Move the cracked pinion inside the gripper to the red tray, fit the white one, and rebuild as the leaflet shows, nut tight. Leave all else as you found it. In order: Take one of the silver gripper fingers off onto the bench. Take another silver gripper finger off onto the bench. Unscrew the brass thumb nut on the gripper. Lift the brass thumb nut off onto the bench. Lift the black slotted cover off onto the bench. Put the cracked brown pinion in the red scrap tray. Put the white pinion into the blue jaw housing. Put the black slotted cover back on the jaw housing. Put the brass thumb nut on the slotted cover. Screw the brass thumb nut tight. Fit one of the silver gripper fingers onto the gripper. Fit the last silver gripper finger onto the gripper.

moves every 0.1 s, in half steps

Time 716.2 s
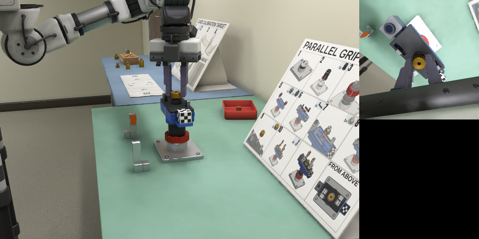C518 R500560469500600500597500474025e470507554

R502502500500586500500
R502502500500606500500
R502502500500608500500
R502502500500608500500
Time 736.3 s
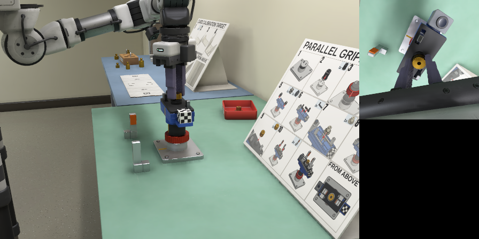C518 R499561469500600500565500576025e473516554

R500500502500616500500e500506502
R500500502498616500500e498494500
R500500502500614502500
R500500500500614502500
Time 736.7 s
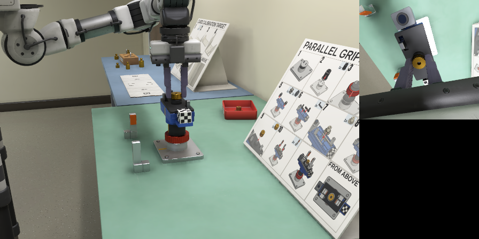C518 R499561469500600500600500503025e473517554

R500500500500616502500e498494502
R500500502500616502500
R500500502500614502500
R500500502500614502500e502508500
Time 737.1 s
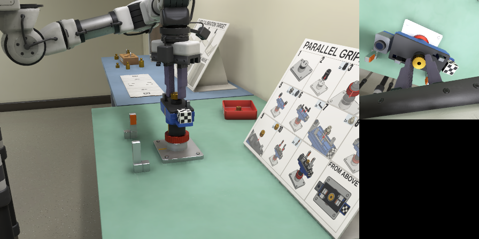C518 R499561469500600500569500428025e474518554

R500500502500616500500e496484500
R500500500500616500500
R500500502500614500500
R500500502500614500500e500500500
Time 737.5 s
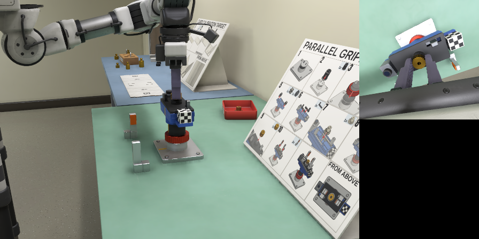C518 R499561469500600500503500400025e473518554

R500500502500616500510e498486498
R500500502500616500509
R500500502500608500500
R500500500500568500500
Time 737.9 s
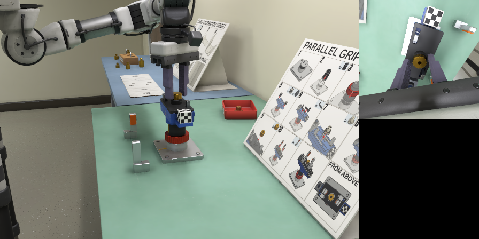C518 R500561470500600500422500437035e473518555

R500500498500526500500
hold
hold
hold
hold
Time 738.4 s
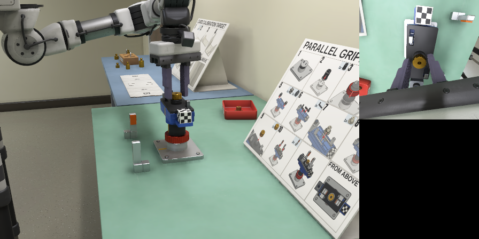C518 R500561469500600500415500447034e474519554

R500500500500454500500
R500500500500408500500
R500500500500386500500
R500500500500386500500
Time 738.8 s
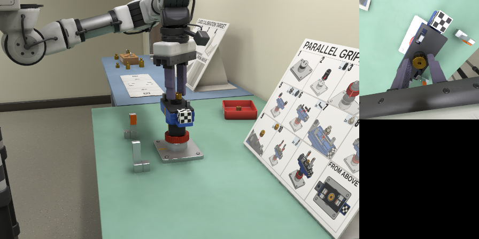C518 R500561469500600500454500411034e473516555

R500500500500384502500
R500500500500384502500
R500500500500384500500
R500500502502386500500
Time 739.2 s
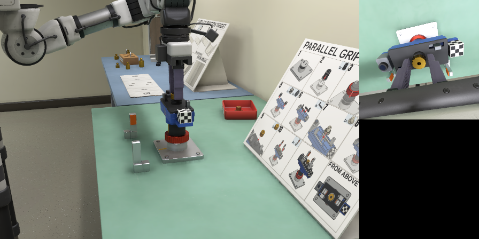C518 R500561469500600500535500406034e471510555

R500500502500386500500
R500500500500386500500
R500500500500384500500e494482499
R500500498500384500500e500498498
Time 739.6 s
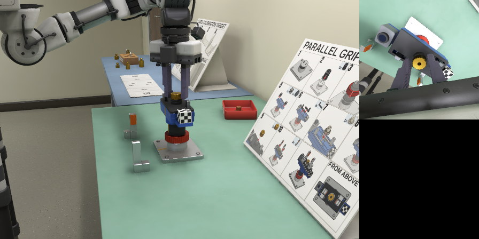C518 R500561469500600500593500463034e470505554

R500500500500386500500
R500500500500386500500e500500500
R500498500502384500500e502504500
R500500500500384500500
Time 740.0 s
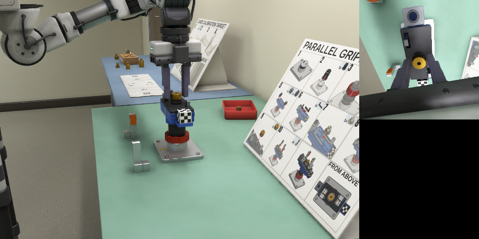C518 R500561469500600500590500544034e470505554

R500500500500386500500e500500500
R498500500500386500500e500500500
R500502500500386500500e504512500
R500500502502384500500e500502500
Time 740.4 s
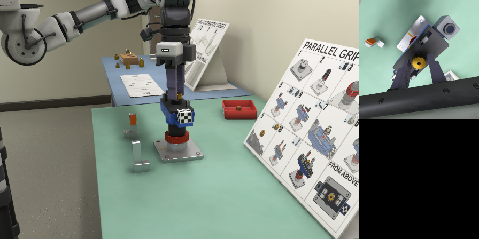C518 R500561470500600500528500596034e469504554

R500500500502384500500e500494496
R500498500502384500500e502500498
R500500500500386500500
R500502500500386500500e502508502
